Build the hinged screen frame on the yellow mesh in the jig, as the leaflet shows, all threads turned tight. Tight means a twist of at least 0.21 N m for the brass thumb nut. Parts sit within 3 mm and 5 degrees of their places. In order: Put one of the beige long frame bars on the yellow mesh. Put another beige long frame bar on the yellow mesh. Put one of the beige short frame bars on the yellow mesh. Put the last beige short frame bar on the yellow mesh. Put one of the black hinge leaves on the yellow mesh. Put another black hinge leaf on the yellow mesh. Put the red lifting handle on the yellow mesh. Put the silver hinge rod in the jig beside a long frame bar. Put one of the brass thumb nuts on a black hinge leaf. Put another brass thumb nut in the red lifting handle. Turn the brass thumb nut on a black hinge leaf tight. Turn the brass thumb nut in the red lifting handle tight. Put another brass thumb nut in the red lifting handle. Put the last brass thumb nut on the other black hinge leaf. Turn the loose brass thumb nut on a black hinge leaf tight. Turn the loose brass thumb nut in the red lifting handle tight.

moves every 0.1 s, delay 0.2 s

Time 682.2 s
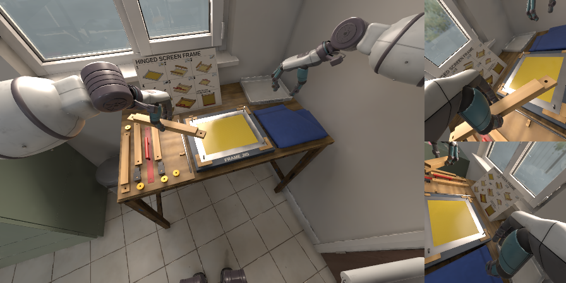C554 R580602396500600500418500557050t522523653i530593655m506593654e657536286 L458607352500600500471500404024t521467653i530423655m506422654e350562270 E492554

L511495508e506485515
L510495507500499500500e506485514
L509495507e505486512
L508495507500499500500e505487511
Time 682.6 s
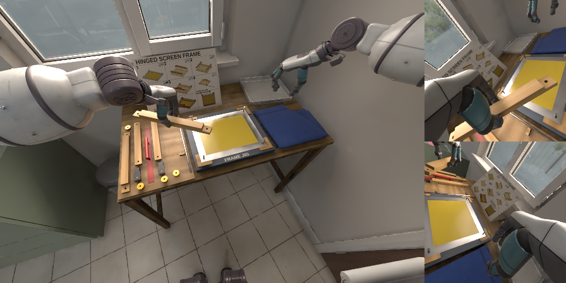C554 R580602396500600500418500557050t522523653i530593655m506593654e657536286 L463606355499600500472500404024t521467653i530423655m506422654e352556276 E492554

L506496506500499499500e504488509
L505496505500499499500e503488507
L504497505500499500500e503489507
L504496504e504490507
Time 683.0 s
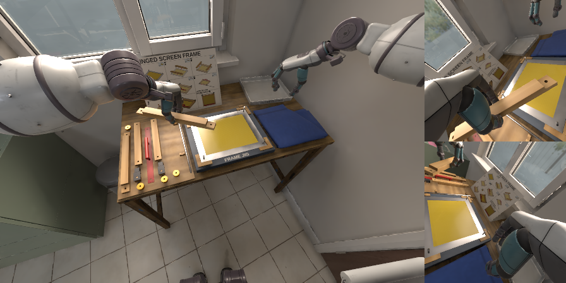C554 R580602396500600500418500557050t522523653i530593655m506593654e657536286 L466604357500600500474500404024t521467653i530423655m506422654e354550280 E492554

L503497503500499500500e503492505
L503497503e502493504
L502498503e502494503
L501499502e501497502
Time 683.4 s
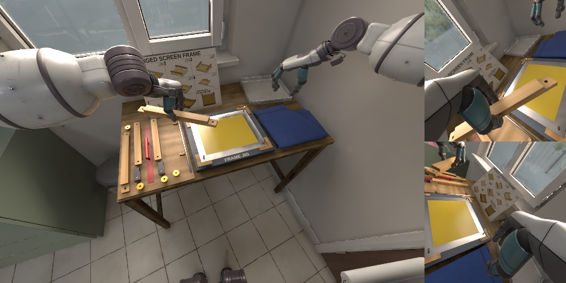C554 R580602396500600500418500557050t522523653i530593655m506593654e657536286 L467603359500600500475500403024t521467653i530423655m506422654e355547282 E492554

L501498501e501497501
hold
hold
hold
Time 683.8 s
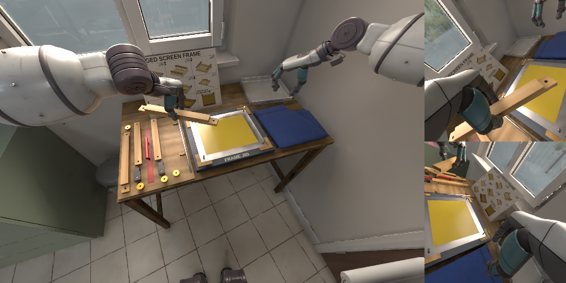C554 R580602396500600500418500557050t522523653i530593655m506593654e657536286 L468602360500600500475500403024t521467653i530423655m506422654e356546283 E492554

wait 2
L500499501
hold
L501499501
hold
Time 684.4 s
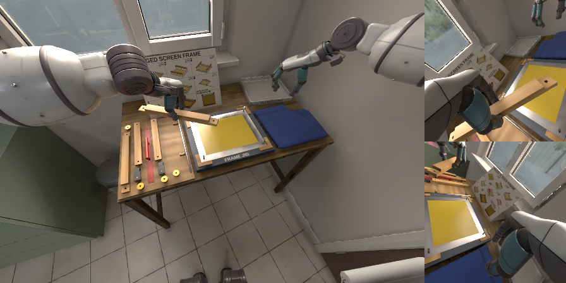C554 R580602396500600500418500557050t522523653i530593655m506593654e657536286 L468602360500600500475500403024t521467653i530423655m506422654e356546283 E492554

hold
L501501501500499500500
L507503507500497500500
L515506515500495500500
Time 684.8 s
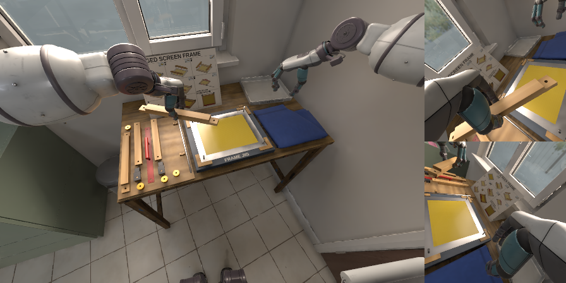C554 R580602396500600500418500557050t522523653i530593655m506593654e657536286 L468602360500600500475500403024t521467653i530423655m506422654e357546284 E492554

L523510524500493500500
L528513529500491500500e532508533
L532515532500489500500e538508536
L533515533500489501500e542510536
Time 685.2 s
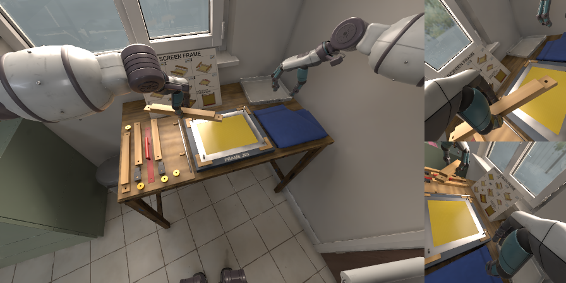C554 R580602396500600500418500557050t522523653i530593655m506593654e657536286 L474605366500600500481500402024t521467653i530423655m506422654e363548291 E492554

L534517534501489501500e544512534
L534518534501488500500e546512531
L533520534501488500500e546513528
L532521533501488500500e547514525
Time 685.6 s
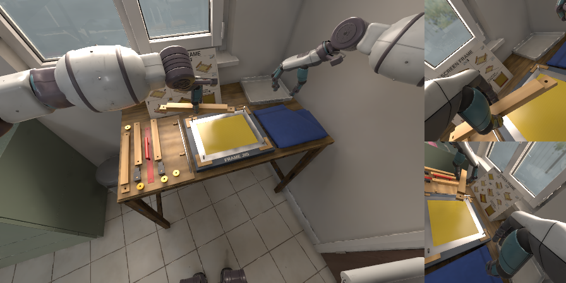C554 R580602396500600500418500557050t522523653i530593655m506593654e657536286 L489612381500600499499499400024t521467653i530423655m506422654e384553308 E492554

L531526531501489500500e547516522
L530525531501489500500e548515519
L526527526501489501500e544516515
L521527521501491501500e537516511
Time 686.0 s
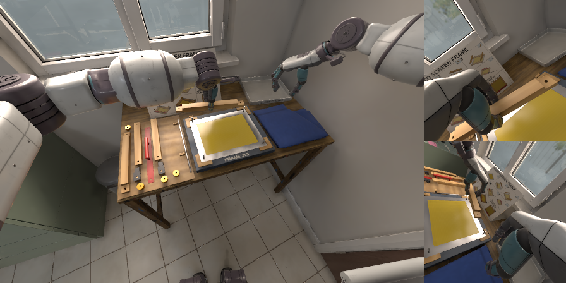C554 R580602396500600500418500557050t522523653i530593655m506593654e657536286 L500620393500600499514499401024t521467653i530423655m506422654e399558316 E492554

L513525514501493500500e525514506
L506520507501495500500e515511502
L502511502
hold
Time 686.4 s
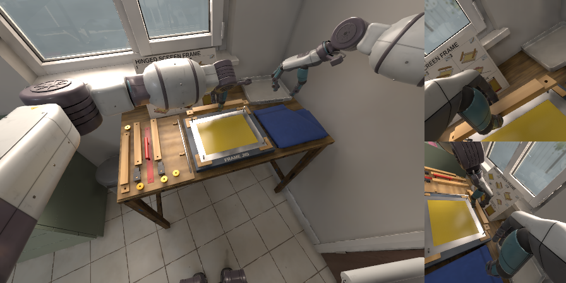C554 R580602396500600500418500557050t522523653i530593655m506593654e657536286 L509631402499600499527499404024t521467653i530423655m506422654e415564321 E492554

L500500500
hold
hold
hold
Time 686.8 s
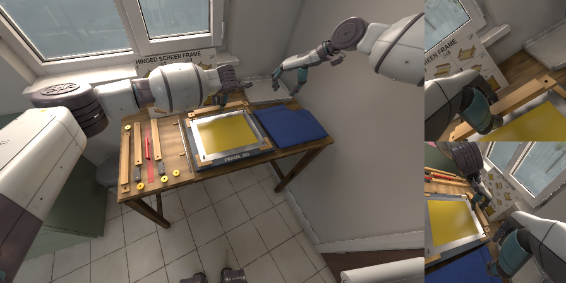C554 R580602396500600500418500557050t522523653i530593655m506593654e657536286 L510634403499600500529500404024t521467653i530423655m506422654e417565321 E492554

L501499499
L502500498501500501500
L502502498
L501504499
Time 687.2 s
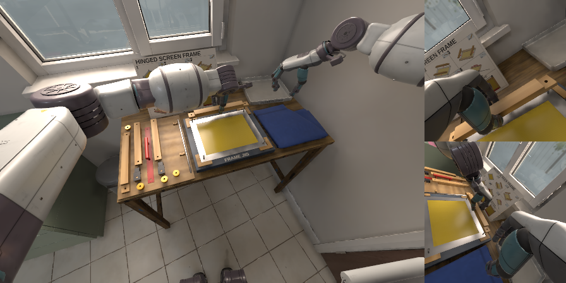C554 R580602396500600500418500557050t522523653i530593655m506593654e657536286 L510634403499600500529501404024t521467653i530423655m506422654e417565321 E492554

hold
Lm501510496
L500500500
hold
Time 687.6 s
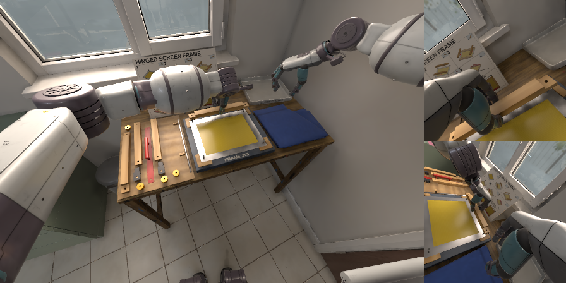C554 R580602396500600500418500557050t522523653i530593655m506593654e657536286 L511635403498600501529501404024t521467653i530423655m506422654e417566321 E492554

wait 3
L499500500500499500500
L499501500
L500503500
L500503500
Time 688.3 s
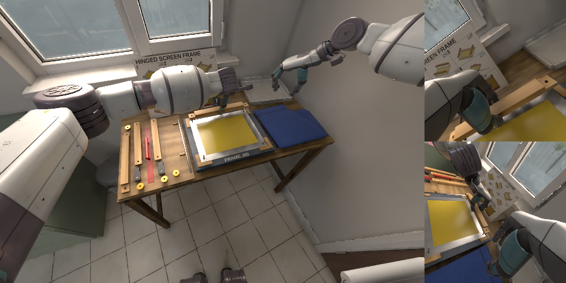C554 R580602396500600500418500557050t522523653i530593655m506593654e657536286 L510635403498600501530501405024t521467653i530423655m506422654e417566321 E492554

L500502500
hold
L499500500
L499500500
L499501499
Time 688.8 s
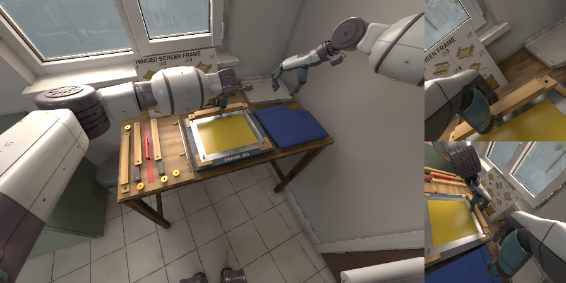C554 R580602396500600500418500557050t522523653i530593655m506593654e657536286 L510636403498600501530501405024t521467653i530423655m506422654e418567321 E492554

hold
L500500499
L501500499
hold
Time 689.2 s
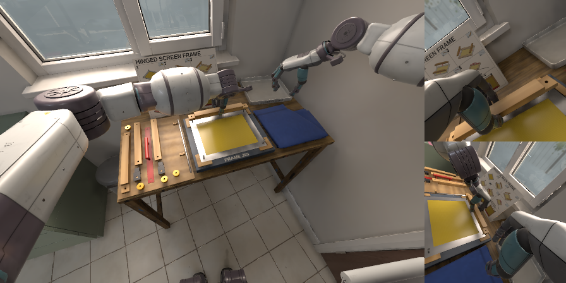C554 R580602396500600500418500557050t522523653i530593655m506593654e657536286 L510637402498600501530501405024t521467653i530423655m506422654e417567321 E492554

L502501500
L501500501
L500500501
L499500502
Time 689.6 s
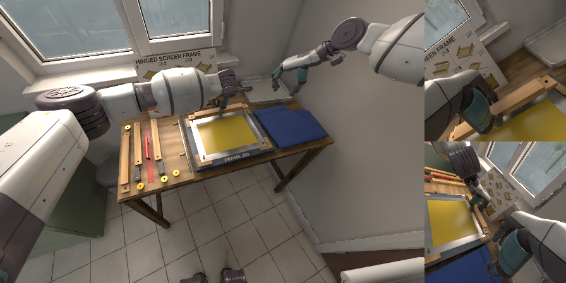C554 R580602396500600500418500557050t522523653i530593655m506593654e657536286 L511637402498600501530501405024t521467653i530423655m506422654e418567321 E492554

L499501501
hold
L500501499
L500501498
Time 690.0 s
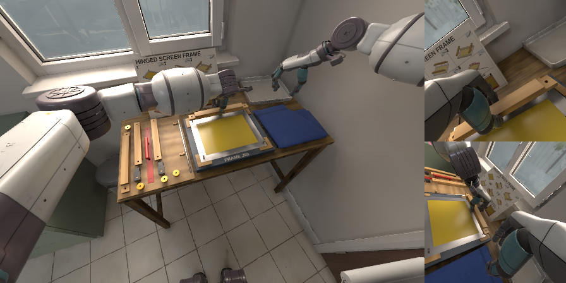C554 R580602396500600500418500557050t522523653i530593655m506593654e657536286 L510637403498600501530501405024t521467653i530423655m506422654e418568321 E492554

L500501498
L500501500
L500502501
L500503501
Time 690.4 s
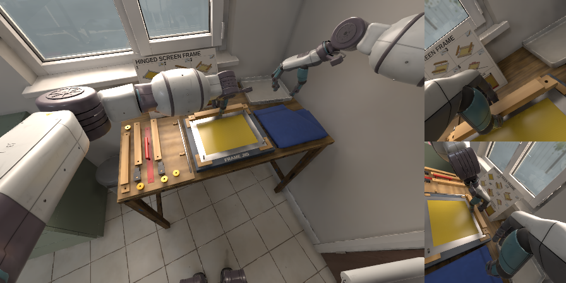C554 R580602396500600500418500557050t522523653i530593655m506593654e657536286 L510638402498600501530501405024t521467653i530423655m506422654e418568320 E492554

L500504500
L500505500
L500505500e502499501
L500505500
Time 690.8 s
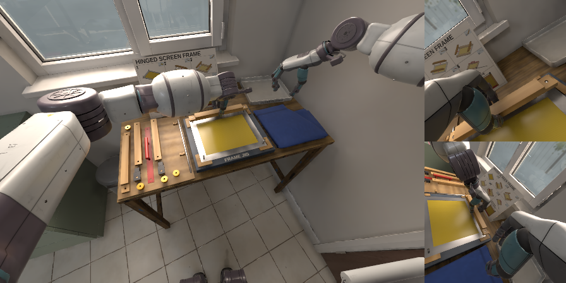C554 R580602396500600500418500557050t522523653i530593655m506593654e657536286 L510640402498600501530501405024t521467653i530423655m506422654e418569320 E492554

L500505500
L500506499
L501505499
L501505499
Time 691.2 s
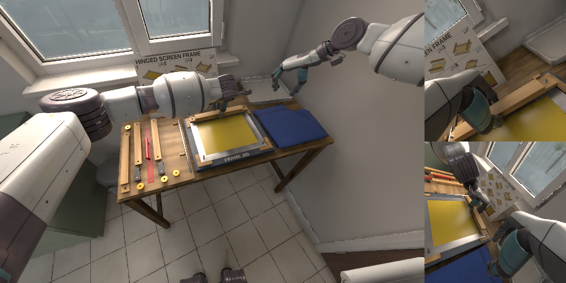C554 R580602396500600500418500557050t522523653i530593655m506593654e657536286 L510642403498600501530501405024t521467653i530423655m506422654e418569320 E492554

L501505499
L502503500
L501502500
L500501499
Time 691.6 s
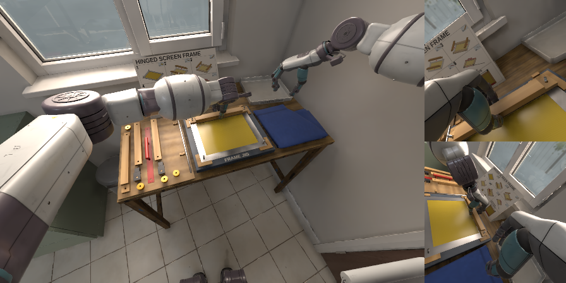C554 R580602396500600500418500557050t522523653i530593655m506593654e657536286 L511644402498600501530501405024t521467653i530423655m506422654e419571320 E492554

L498501499
L497500499
L497500499
L499500500
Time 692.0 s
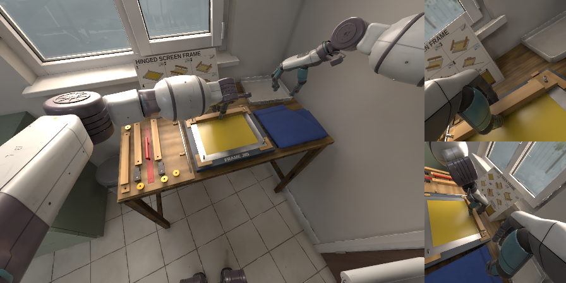C554 R580602396500600500418500557050t522523653i530593655m506593654e657536286 L511645402498600501530501405024t521467653i530423655m506422654e419571320 E492554

L500502501
L501502502
L500502502
L500502501
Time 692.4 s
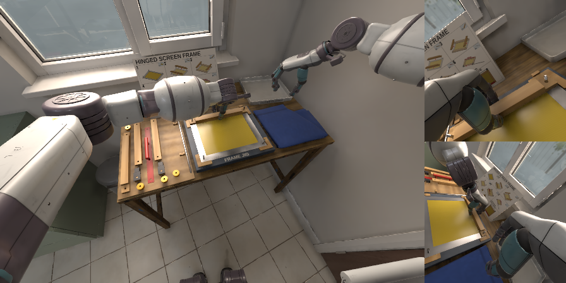C554 R580602396500600500418500557050t522523653i530593655m506593654e657536286 L510645402498600501530501405024t521467653i530423655m506423654e419571320 E492554

hold
hold
L500500500
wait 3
L500500500
hold
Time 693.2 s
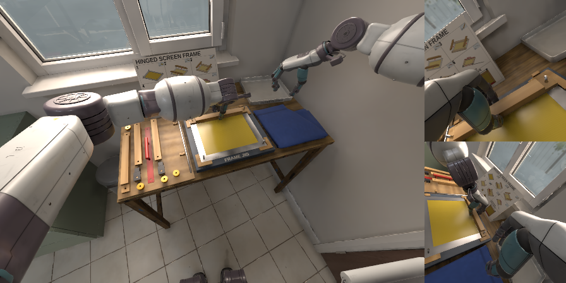C554 R580602396500600500418500557050t522523653i530593655m506593654e657536286 L510645403498600501530501405024t522468653i530423655m506423654e419571320 E492554

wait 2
Lt503478494i500515495m500507497
L500501500t501493499i500504499m500502499
Lt500501500i500499500m500499500
L500502500
Li500499500m500499500
Lt500500499m500499500
Lt500503500i500497500m500497500
Lt500506500i500490500m500491500
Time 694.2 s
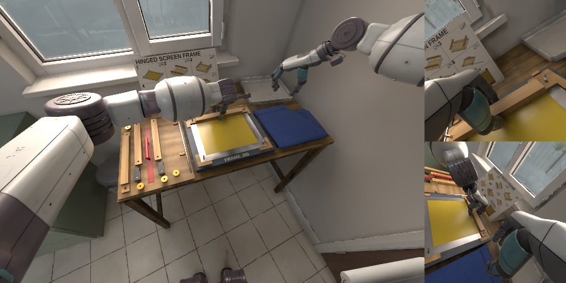C554 R580602396500600500418500557050t522523653i530593655m506593654e657536286 L510646403498600501530501405028t521470653i530421655m506421654e419572320 E492554

Lt500507500i500489499m500491500
Lt500503500i500493500
Lt500499500
hold
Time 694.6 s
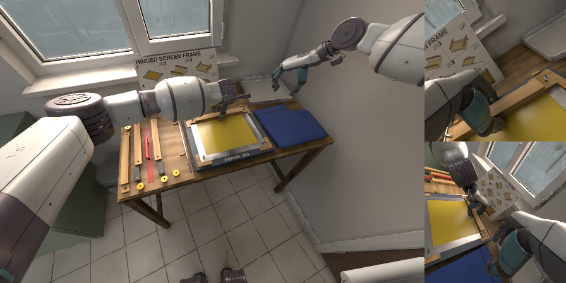C554 R580602396500600500418500557050t522523653i530593655m506593654e657536286 L510646403498600501530501405044t521476653i530412654m506412654e419572320 E492554

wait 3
L500499500
L500496500
L500485500
L497474499500501500500t500498500i500502500m500501500
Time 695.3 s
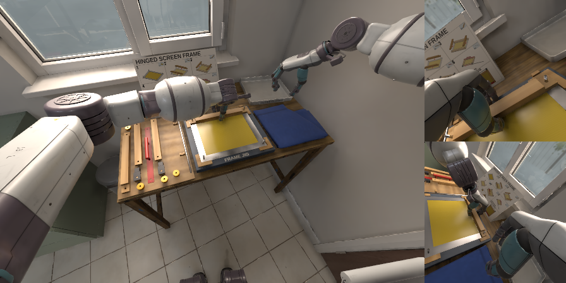C554 R580602396500600500418500557050t522523653i530593655m506593654e657536286 L510645403498600501530501405043t521474653i530411655m506411654e419571320 E492554

L488467493500508500500t500497500i500503500e476480498
L476469485500514500500t500493499i500505499m500502499e458478491
L462477478500518500500t500499500i500501500m499500500e442482482
L454489472499519500500i500499500e435488473
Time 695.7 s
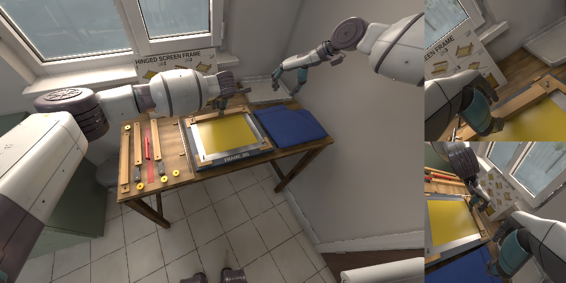C554 R580602396500600500418500557050t522523653i530593655m506593654e657536286 L507635401498600501523502403039t522472653i530413655m506412654e409565318 E492554

L450496470499520500500e434490467
L450497470499520499500e437489463
L450500469499520499500i500499500e440490459
L450500469499520499500e444489457
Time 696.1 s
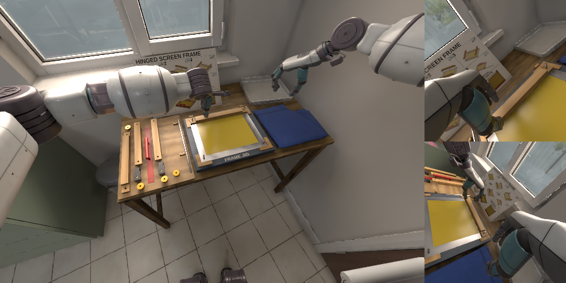C554 R580602396500600500418500557050t522523653i530593655m506593654e658536286 L489630390498600502495502400038t521471653i530413655m505412654e383560306 E492554

L450500469499520500500e448487455
L450501469498520500500e452486454
L450500470499520499500e456484452
L450501470499520499500e460484451
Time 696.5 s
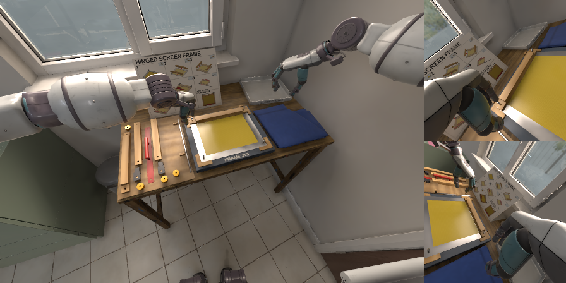C554 R580602396500600500418500557050t522523653i530593655m506593654e657536286 L471630378498600502471501404039t521471653i530412655m505412654e366556292 E492554

L449500470499520499500e465483452
L450500470499520500500e469484453
L450501470499519500500e473486454
L450501470499519500500e477489455
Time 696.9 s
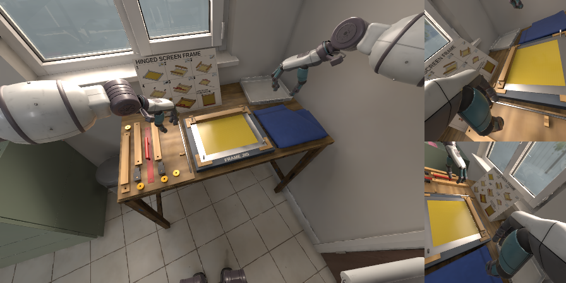C554 R580602396500600500418500557050t522523653i530593655m506593654e657536286 L450630366499600501444500417039t521471653i530412655m505412654e349550273 E492554

L449501471499519500500e480492456
L449502470498520500500
L449504470498520500500
L451508471498519500500
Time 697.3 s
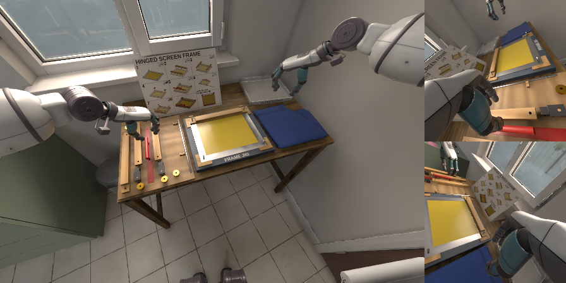C554 R580602396500600500418500557050t522523653i530593655m506593654e657536286 L427630352499600501421500438039t521471653i530412655m505412654e337545249 E492554

L456514474499518500500
L464519478499516500500
L477523487499512500500e499504495
L489523495499508500500e502504506
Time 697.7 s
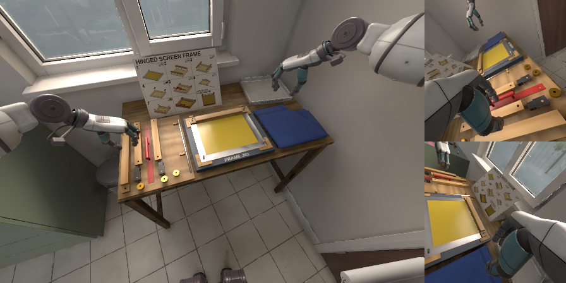C554 R580602396500600500418500557050t522523653i530593655m506593654e657536286 L411633341500600500409500459039t521471653i530412655m505412654e334546239 E492554

L497515499498504501500
L499506500499502501500
hold
L500500499500500500500
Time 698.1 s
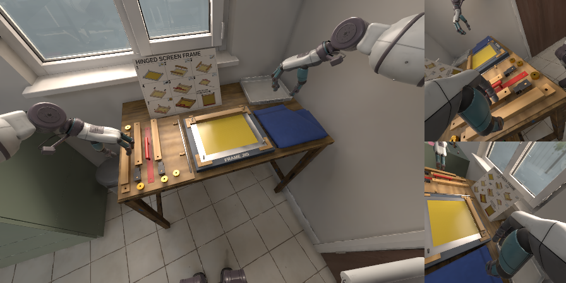C554 R580602396500600500418500557050t522523653i530593655m506593654e657536286 L404641338500600499404500471039t521471653i530412655m505412654e334548238 E492554

hold
hold
L500505501
L500513501
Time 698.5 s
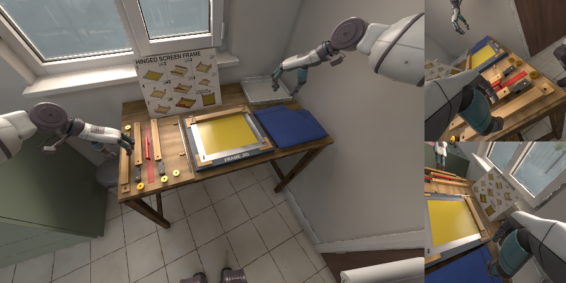C554 R580602396500600500418500557050t522523653i530593655m506593654e657536286 L404641338500600499404500472039t521471653i530412655m505412654e334548239 E492554

L501517501
L500515500
L498511499
L495506498
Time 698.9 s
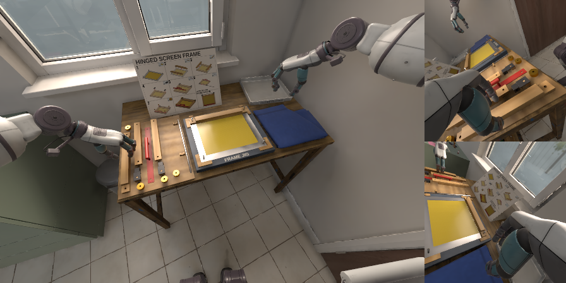C554 R580602396500600500418500557050t522523653i530593655m506593654e657536286 L404645338500600499404500472039t521471653i530412655m505412654e335550240 E492554

L494503498
L494504498
L495506499m501501500
L495507499
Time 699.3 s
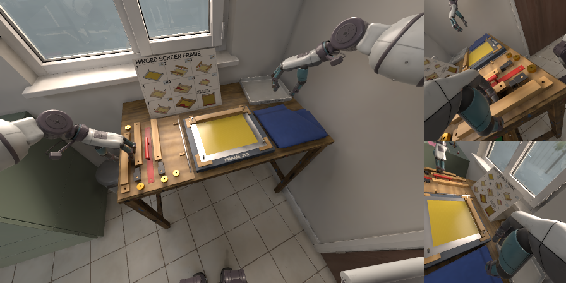C554 R580602396500600500418500557050t522523653i530593655m506593654e657536286 L403648338500600499404500472039t521471653i530412655m505412654e335551240 E492554

L496507499
hold
hold
Lt500499500i500502500m500502500
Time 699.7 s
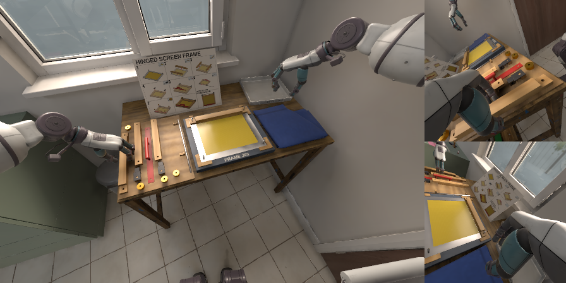C554 R580602396500600500418500557050t522523653i530593655m506593654e657536286 L401651337500600499404500472039t521471653i530412655m506412654e335551239 E492554

Lt500496500i500505500m500505500
Li500505500
Lt500496500i500505500m500505500
Lt500497500i500505500m500505500
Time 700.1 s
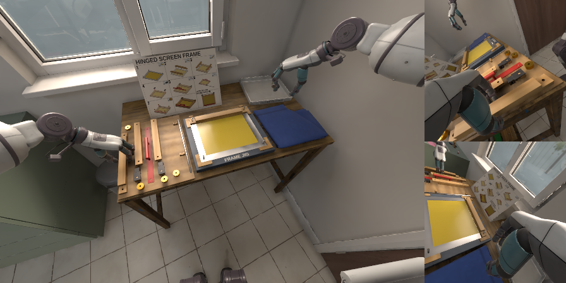C554 R580602396500600500418500557050t522523653i530593655m506593654e657536286 L401651337500600499404500472032t522468653i530416655m506416655e335551239 E492554

Lt500497500i500505500m500505500
Lt500501500i500501500m500501500
Lt501488497i500507498m500503498
Lt502476493i499514495m500506497
Lt503469490i499519493m500509496
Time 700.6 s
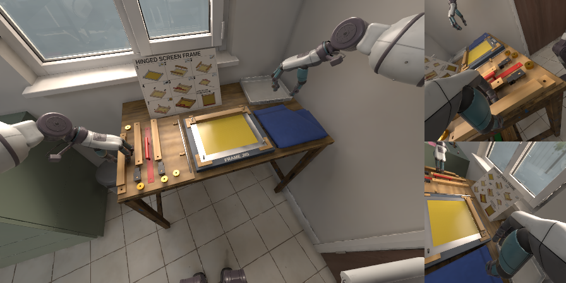C554 R580602396500600500418500557050t522523653i530593655m506593654e657536286 L401651337500600499404500472026t522466653i530420655m506420654e335551239 E492554

hold
Lt503470490i500520493m500511496
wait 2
L500498500
L500488500
L501475500500499500500
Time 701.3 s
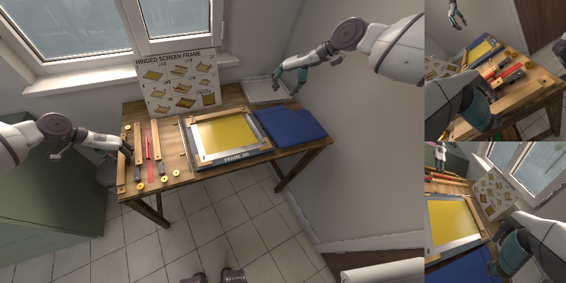C554 R580602396500600500418500557050t522523653i530593655m506593654e657536286 L401651337500600499404500472024t521465653i530421654m506420654e335551239 E492554

L504463501500494500500e496486490
L511458500500489500500e496483489
L526462502500485500500
L541471503500483499500
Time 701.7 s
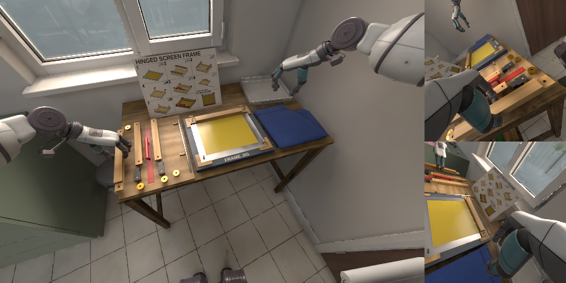C554 R580602396500600500418500557050t522523653i530593655m506593654e657536286 L402642337500600499405500469024t521465653i530421654m506420654e334548236 E492554

L551483504500483499500
L554489505500483499500
L554495504500482499500e506499524
L553498504500482499500e509501530
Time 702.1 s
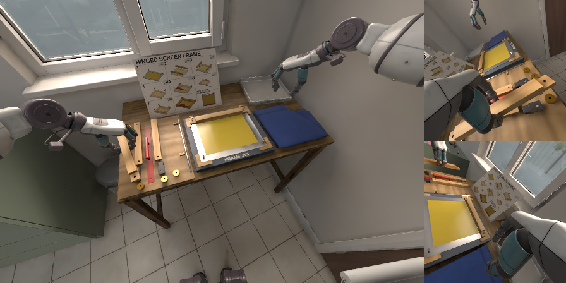C554 R580602396500600500418500557050t522523653i530593655m506593654e657536286 L416630339500600499415499447024t521465653i530421654m506420654e334544237 E492554

L554499504500483499500e511506534
L555500504500483500500e515512539
L556501504500482500500e519516543
L556500504501481500500e523520545
